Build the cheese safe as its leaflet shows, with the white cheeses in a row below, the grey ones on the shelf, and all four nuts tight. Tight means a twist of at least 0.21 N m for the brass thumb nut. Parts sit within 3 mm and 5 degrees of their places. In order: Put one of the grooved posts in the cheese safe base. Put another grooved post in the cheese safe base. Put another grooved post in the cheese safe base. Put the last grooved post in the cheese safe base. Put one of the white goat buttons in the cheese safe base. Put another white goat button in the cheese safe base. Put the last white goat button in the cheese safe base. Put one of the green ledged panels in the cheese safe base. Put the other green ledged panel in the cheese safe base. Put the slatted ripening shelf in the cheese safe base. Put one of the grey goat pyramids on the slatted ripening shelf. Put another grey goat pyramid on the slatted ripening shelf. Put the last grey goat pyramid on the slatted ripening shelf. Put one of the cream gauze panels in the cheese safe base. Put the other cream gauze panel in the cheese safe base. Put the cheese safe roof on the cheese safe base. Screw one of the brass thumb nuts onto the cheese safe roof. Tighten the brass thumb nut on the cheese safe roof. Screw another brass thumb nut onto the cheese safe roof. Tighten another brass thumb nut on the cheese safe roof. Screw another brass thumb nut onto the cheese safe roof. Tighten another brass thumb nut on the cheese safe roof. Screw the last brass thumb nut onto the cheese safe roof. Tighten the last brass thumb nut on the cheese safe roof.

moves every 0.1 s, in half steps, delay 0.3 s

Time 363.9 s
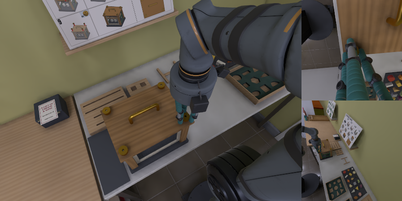C555 R517613314500600500408500540026e541522262

R500500500499604498500
R500500500499606498500
R499500498501608497500
R499500498501608497500
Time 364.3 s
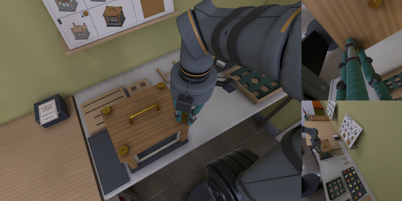C555 R517613314500600500446500584026e540522262

R499500498499608498500
R499500498499608498500
R499500498499608498500
R499500498499608498500
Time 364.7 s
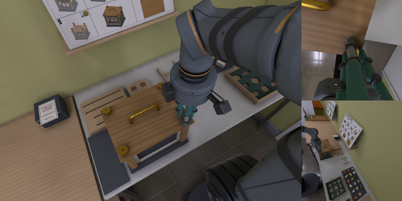C555 R517613314500600500523500597026e538522261

R499500498499608498500
R498500497501608497500
R496500498501608497500
R496500498499608498500
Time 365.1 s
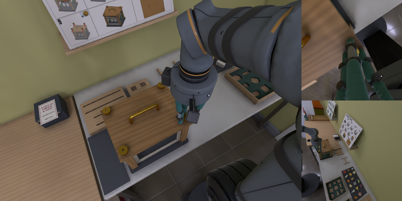C555 R518613314500600500586500551026e537522261

R496500498500606500500
R496500498500606500500
R496500498500608500500
R496500498501608497500
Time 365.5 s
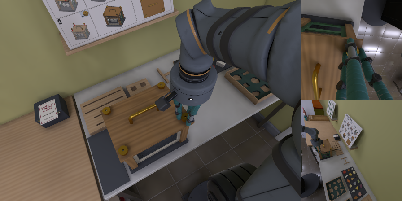C555 R518613314500600500596500473026e536522261

R494500499501608497500
R496500501501606497500
R496500501500608500500
R496500501502608499500
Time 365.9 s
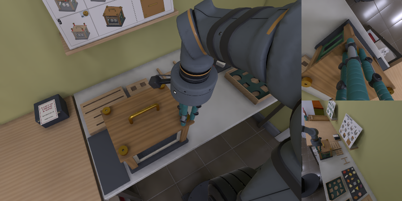C555 R518613314500600500547499412026e535522260

R496500501501608497500
R496500501501608497500
R496500501502608499500
R496500501502608499500
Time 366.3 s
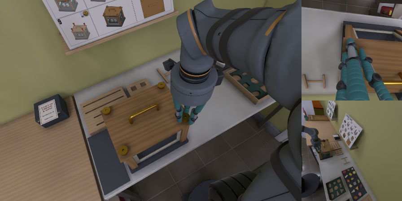C555 R518613314500600500469500405026e535523260

R496500501500606500500
R498500501500600500500
R498500501500562500500
R498500501500522500500
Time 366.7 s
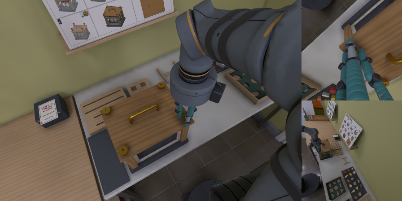C555 R518613314500600500410500457026e534523260

hold
hold
R498500501500502500514
R498500501500502500509
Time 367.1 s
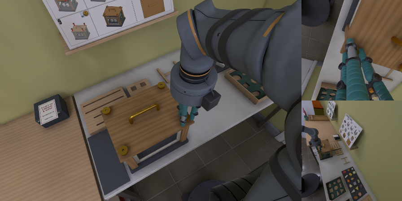C555 R518613314500600500400500493026e534523260

hold
hold
R500500500500492500500
R500500500500450500500
R500500500500408500500
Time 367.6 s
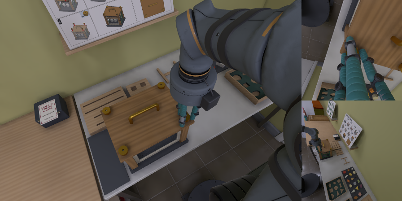C555 R517613314500600500400500494035e534523260

R500500500500388500500
R500500500500382500500e496502498
R500500500499382503500
R501500497499384503500
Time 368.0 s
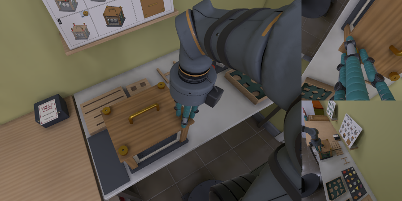C555 R517613314500600500408500460035e534523260

R501500502500384500500
R501500502500384500500
R500500500498382501500
R500498500499382503500
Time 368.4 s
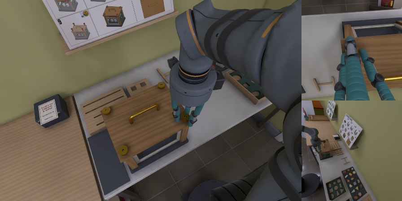C555 R517613314500600500472500404035e534523260

R500498500499384503500
R500500500500384500500
R500500500500384500500
R500500500498384501500
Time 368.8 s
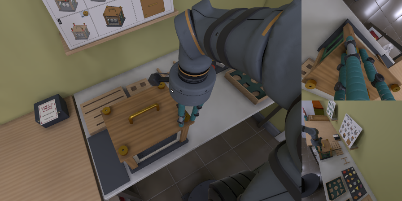C555 R517613314500600500556500417035e535523260

R502500499498384501500e498502501
R500500500498382501500
R499498498498382501500
R500500500498384501500
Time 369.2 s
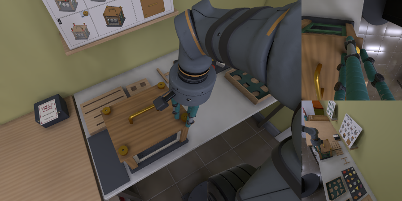C555 R517613314500600500599500489035e536522260

R501500502498384501500
R501500502499384503500
R500500500499384503500
R500500500500384500500e503500501
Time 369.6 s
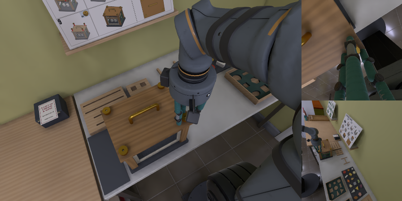C555 R517613314500600500572500569035e536522261

R500500500500384500500
R499500498498382501500
R500498500498382501500
R501498502499384503500
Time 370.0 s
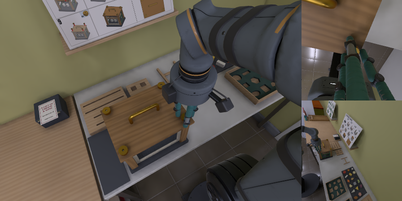C555 R517612314500600500494500600035e538522261

R500500500501384502500e508500502
R502500499500392500500
R500500500500432500500
R501500502500476500500
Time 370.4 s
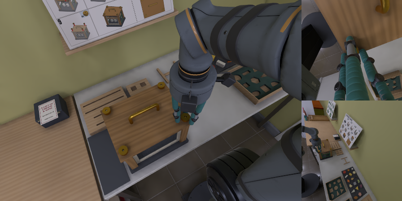C555 R517612314500600500419500559035e540523262

hold
hold
R499500498500508500466
R500500500500516500500
